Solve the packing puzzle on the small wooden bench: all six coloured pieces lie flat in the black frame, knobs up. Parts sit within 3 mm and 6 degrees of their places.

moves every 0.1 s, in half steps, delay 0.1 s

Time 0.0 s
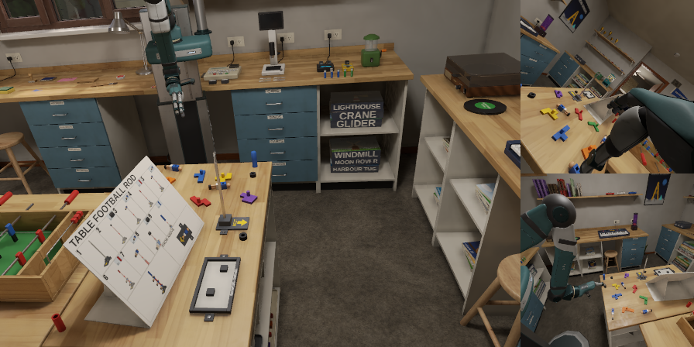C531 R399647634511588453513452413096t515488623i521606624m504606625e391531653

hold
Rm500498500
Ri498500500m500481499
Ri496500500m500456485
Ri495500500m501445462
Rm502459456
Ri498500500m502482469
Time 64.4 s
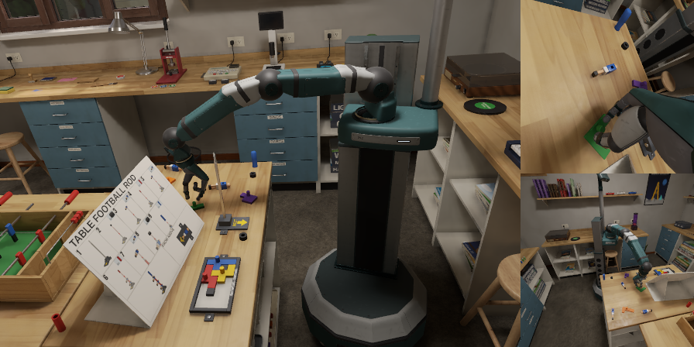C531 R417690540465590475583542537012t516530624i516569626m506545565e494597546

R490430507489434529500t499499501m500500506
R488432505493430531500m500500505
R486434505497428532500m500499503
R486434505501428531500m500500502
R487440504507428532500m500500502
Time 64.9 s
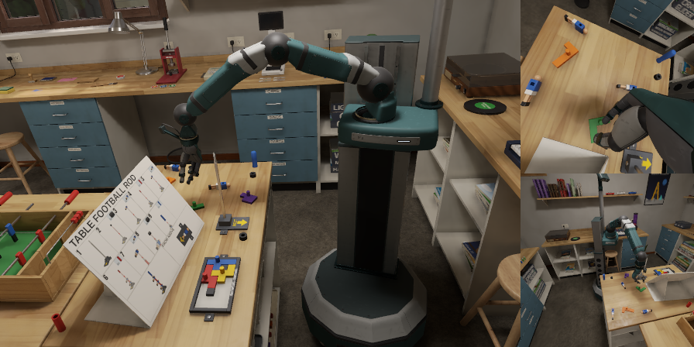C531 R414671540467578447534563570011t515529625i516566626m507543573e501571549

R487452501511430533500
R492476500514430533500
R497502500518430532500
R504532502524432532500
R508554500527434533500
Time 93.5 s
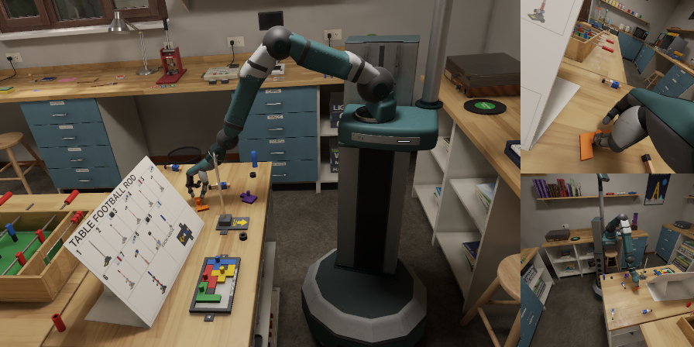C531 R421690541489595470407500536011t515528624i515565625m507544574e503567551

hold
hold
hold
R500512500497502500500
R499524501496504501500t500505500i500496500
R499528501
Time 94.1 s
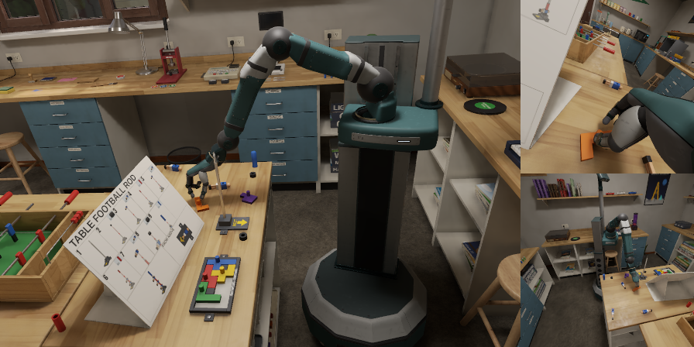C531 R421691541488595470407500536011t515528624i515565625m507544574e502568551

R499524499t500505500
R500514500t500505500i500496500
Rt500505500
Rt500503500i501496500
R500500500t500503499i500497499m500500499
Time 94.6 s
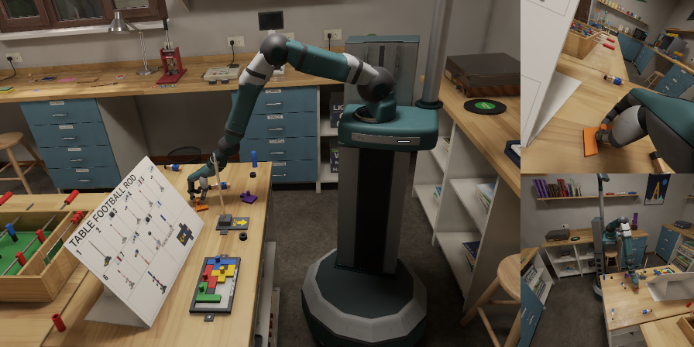C531 R421696541487594469407500537002t515535625i516560626m507544574e501572551

R499500499506492497500m500500498
R497500497514482495500m500500497
R499498496523470493500m500500497
R497498494530462492500
R496498493533454495500
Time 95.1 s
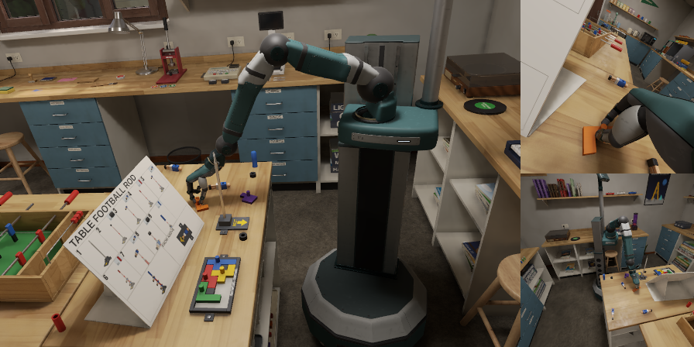C531 R421696541494597477403500526002t515535625i516560625m507544571e501572550

R498498491536450498500
R500500492535450500500
R502500493535450503500
R503500494534454507500
R503500494531456510500
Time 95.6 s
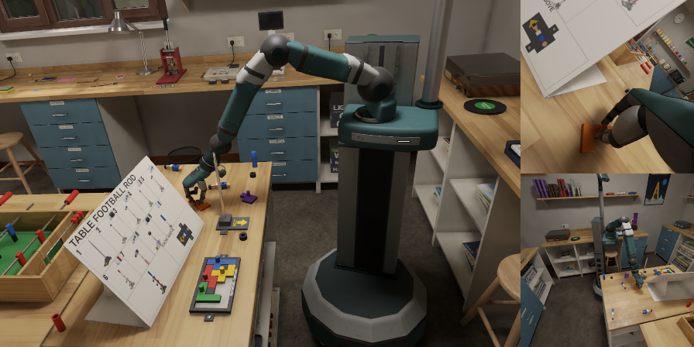C531 R421696540499600508402500482002t515535625i516560625m507544570e501572548

R503500494525466510500m500500498
R503500494517476507500
R501494499506492500500
R499484501494508497500
R497478503482524495500
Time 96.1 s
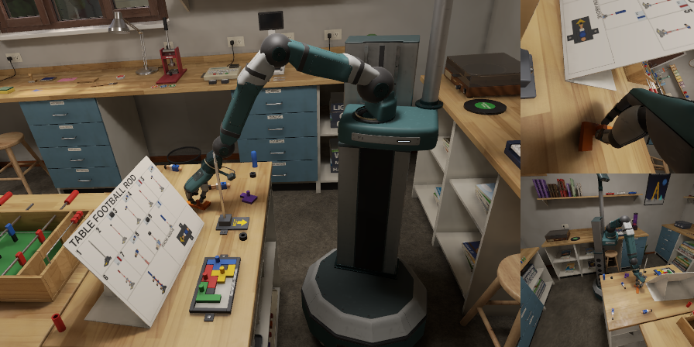C531 R421695540488596525410500457002t515535625i516560625m507544569e501571547

R498478504476534492500
R498484504483524493500
R499494501493510498500
R500500500499502499500
hold
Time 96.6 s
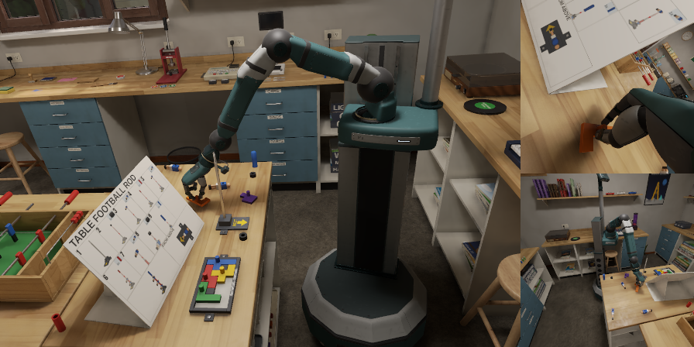C531 R421691540496599513403500475002t515535625i516560625m507544569e502568548

hold
R517490495501498501500
R539482486501494501500
R571478477504488502500
R598480468506484503500
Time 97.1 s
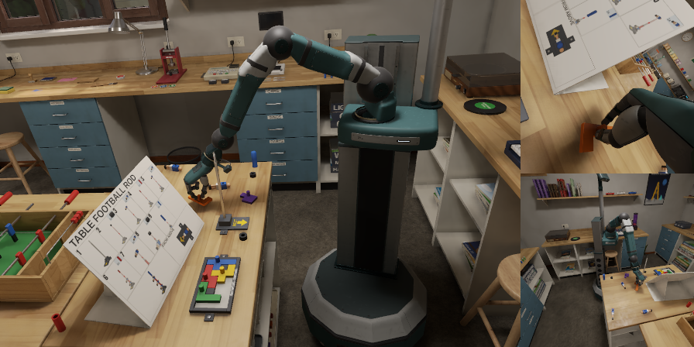C531 R424690539496599514404500473002t515535625i516560625m507544569e504565547

R614480462506482503500
R620480457506480503500
R616476447503480500500
R608470435501482499500
R589462420496484496500
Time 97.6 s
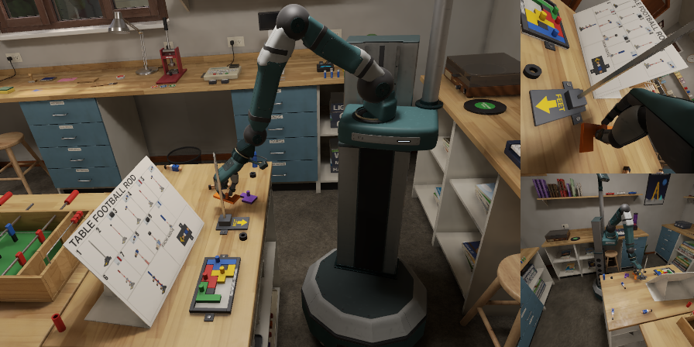C531 R452684528490598517409498458002t515535625i516560625m507544569e515551542

R573456405492486494500
R548460389490486492500
R526470377490486492500
R501488370492484494500
R484502366496482496500
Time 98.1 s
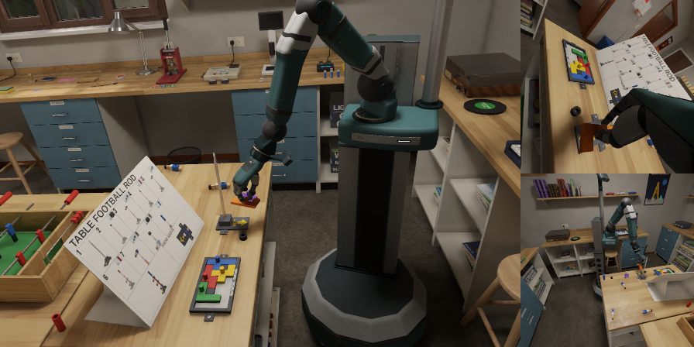C531 R468674504492599510416499446002t515535625i516560625m507544569e528542532

R471512367497482497500
R467516368499482499500
R464518368499484499500
R464518371497486500500
R464518371499486501500
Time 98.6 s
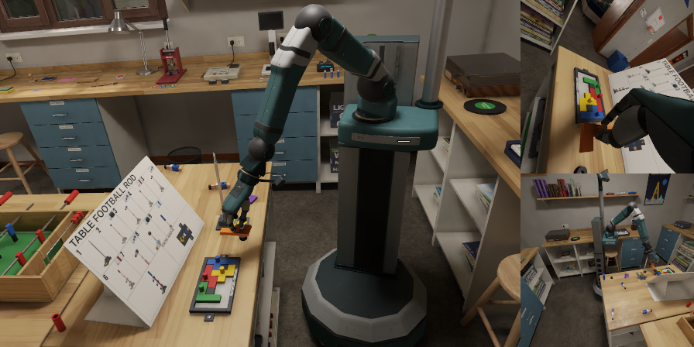C531 R461677471494600508426500433002t515535625i516560625m507544569e525552517

R464518371499486501500
R464518371499488501500
R464520374497490500500
R469524385497490500500
R474530402499492501500
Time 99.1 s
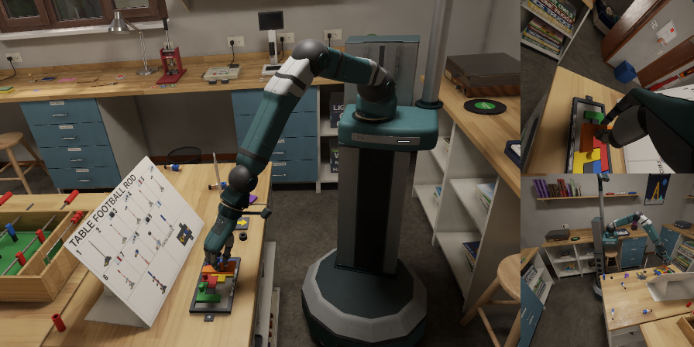C531 R451682438493600506434500425002t515535625i516560625m507544569e521571503

R483538437
R490540468499498501500
R498524489
hold
hold
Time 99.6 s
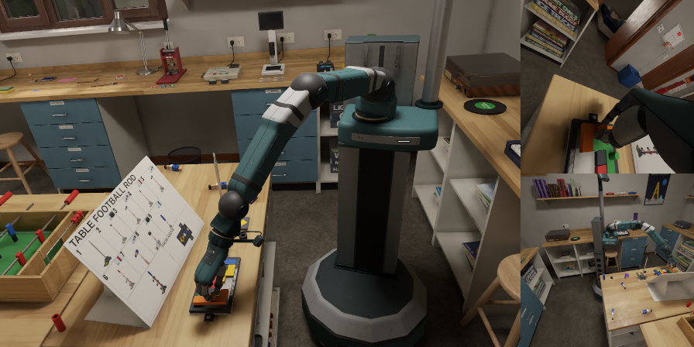C531 R447690424493600506437500423002t515535625i516560625m507544569e519587496

R499500499
hold
hold
hold
R501502501497502500500
R500506503
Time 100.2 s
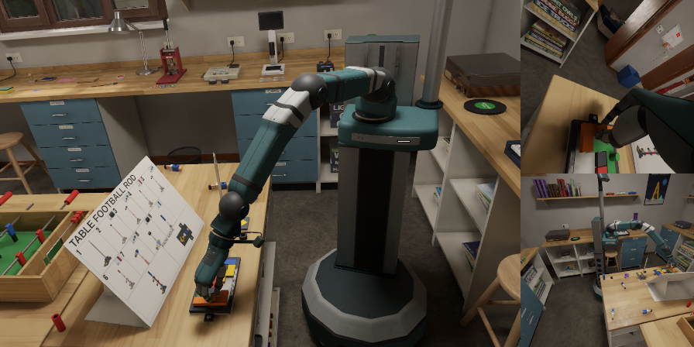C531 R447690424493600505437500423002t515535625i516560625m507544569e519588496

R499506501497502500500
R500506500
R500506500500500500500
hold
R499504501
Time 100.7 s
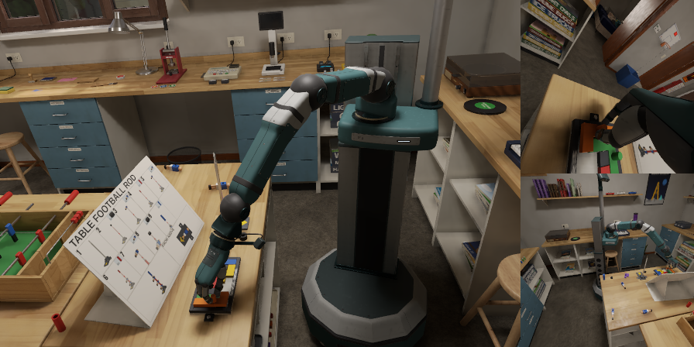C531 R447692424493600504436498424002t515535625i516560625m507544569e518588496

hold
R500504500
R500504500
R500506497
R500508497
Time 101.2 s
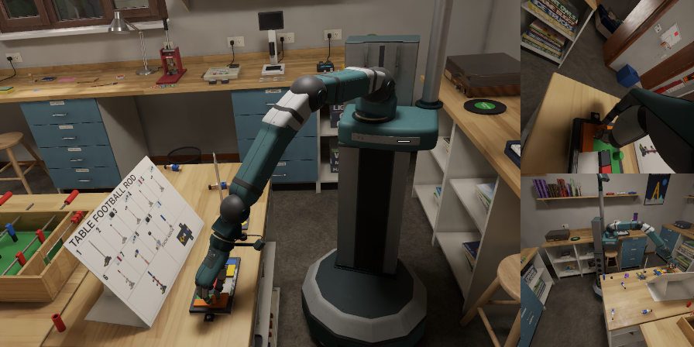C531 R447693424493600504436499423002t515535625i516560625m507544569e518589496

R500508497
R500508500
hold
hold
hold
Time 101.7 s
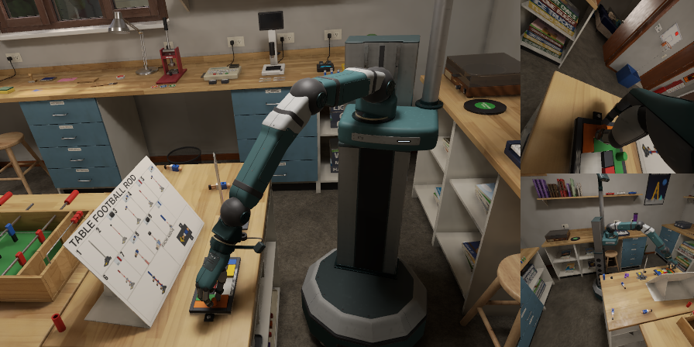C531 R447695424493600504436499423002t515535625i516559625m507544569e518591496

Ri500499499
Rt500501500i500499500
Rt500499500i500501500
Rt500497500i500503500
Rt500495500i500505500
hold
Rt500496500m500500502
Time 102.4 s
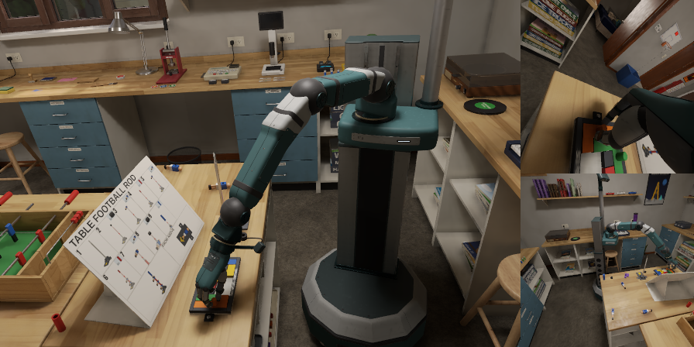C531 R447695424493600504436499423006t515532625i516562625m507544569e518591496

Rm500499503
Rm500499504
R500498500m500500502
R501496501m499500502
R504482510m499501502
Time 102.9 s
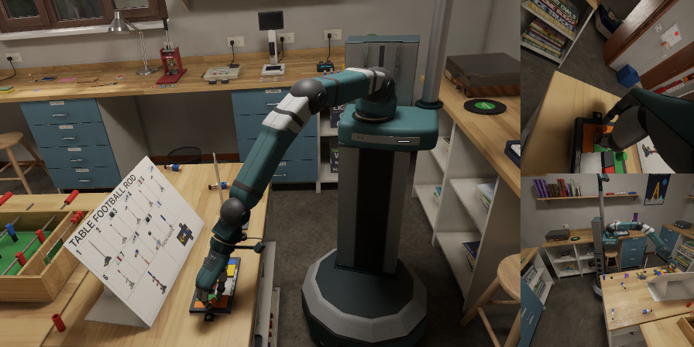C531 R447695424493600504436499423011t515528625i516565625m507543572e518591496

R509466525501502499500
R518462559502506496500
R531470594503510494500
R538478614505512493500
R540482622506512492500
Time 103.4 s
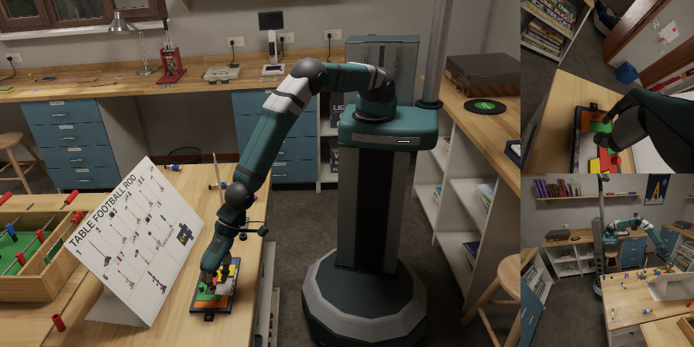C531 R451688435495600505433500426012t515528625i516565625m506544574e519576500

R540484625508514490500
R540486625508516490500
R540486628505516490500
R539486629505518490500
R533486629506520489500
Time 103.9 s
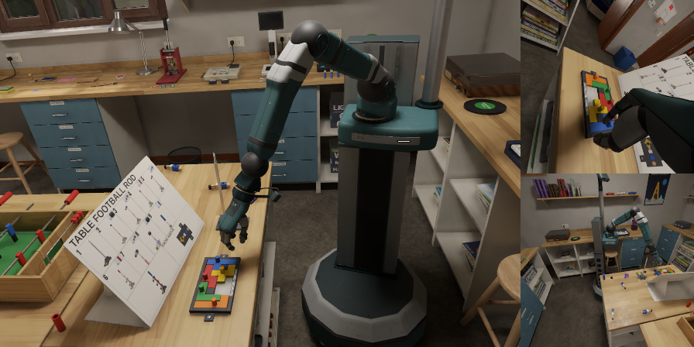C531 R463684467502600509424508436012t515528625i516565625m506544574e522557514

R529490630506522489500
R517498633506526489500
R506504638505530488500
R494508640504534486500
R486512639504536486500
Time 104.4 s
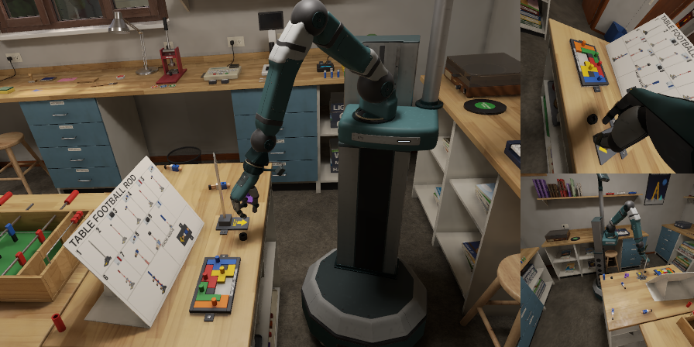C531 R470682501514598511413517454012t515528625i516565625m506544574e523547528

R483514639502538487500
R483516642502540487500
R482518638502538487500
R483520628501536489500
R488526597500526492500
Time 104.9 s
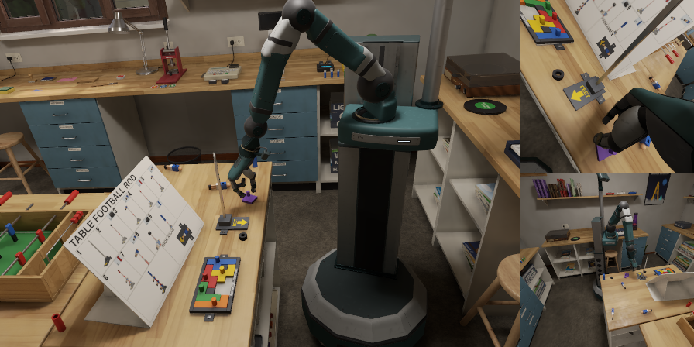C531 R467685534528596505405528486012t515528625i516565625m506544574e518547545

R493530561500516494500
R497522532
hold
hold
hold
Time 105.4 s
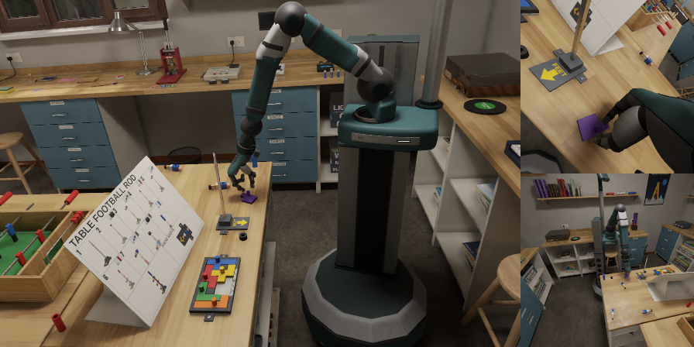C531 R466690548533594500406533499012t515528625i516565625m506544574e514551553

hold
R499512501
R500524503t500506500i500496500
R501528501
R500524500t500506500i500495500
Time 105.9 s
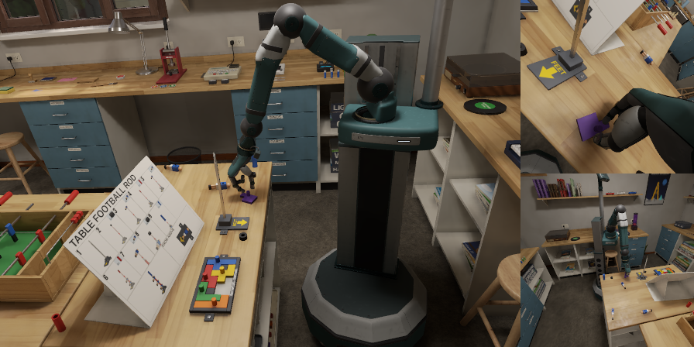C531 R466693549533595501405533499010t515529625i516565625m506544574e512553553

Rt500506500i500495500
R500504500t500501500i500497500
Rt500504498i500497499m500500499
Rt501508497i501494498m500500497
R500494500i501495498
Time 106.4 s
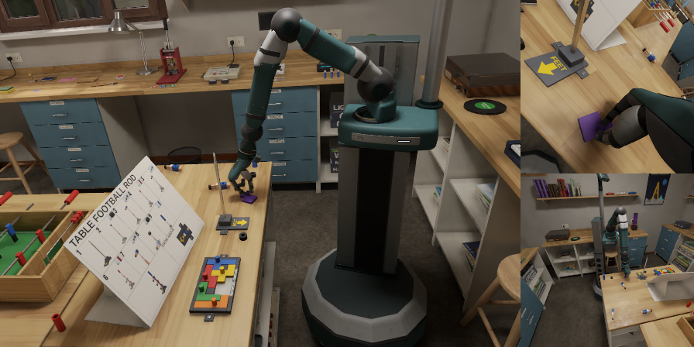C531 R466696549533595501405533499003t515534625i516560626m506544574e510555553

R500486500t501508498i501494498m500500497
R500476500m500500497
R500470500i501493498m500500497
R500478500m500500497
hold
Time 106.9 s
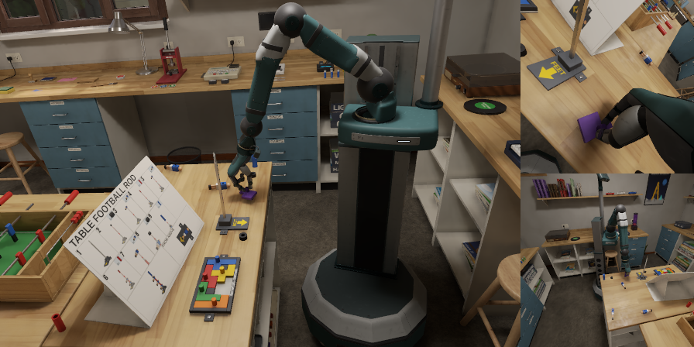C531 R466691549532595501405532499002t515536624i516560625m506544569e513552553

Rm500500497
R500500500
R501498499500502500500
R500494497497512497500
R499492496492524494500
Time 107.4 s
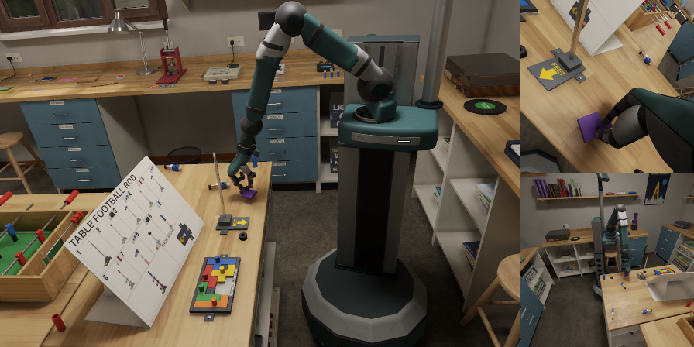C531 R466690549533594500406533500002t515536624i516560625m506544566e514551553

R499494493488542489500
R502498490485558486500
R502502487482568484500
R502502485484572482500
R504504483487574482500
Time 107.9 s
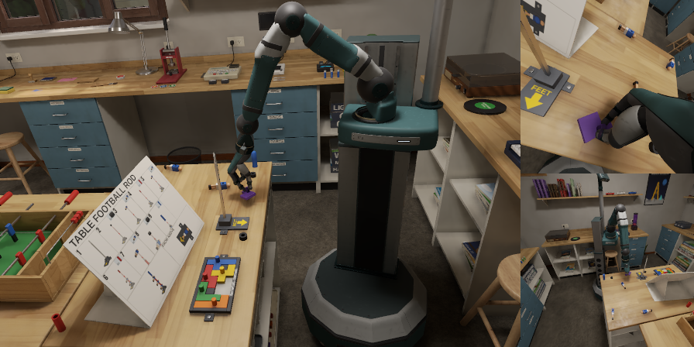C531 R466689545536589471419545537002t515536624i516560625m506544566e513552553

R505504485490574482500
R507502483492574483500
R507502481494574481500
R507504481498574480500
R507506478500572482500
